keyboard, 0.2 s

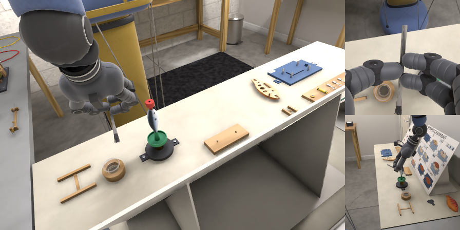R -182 306 390, -13 86 50, 96 -2 27, 0, tips 0 -12 159, 15 9 160, -15 8 160. Base. Camera 484, -6 66 75, 100 10 0

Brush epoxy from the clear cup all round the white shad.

> a2 r19 w7 k11 q17 l6
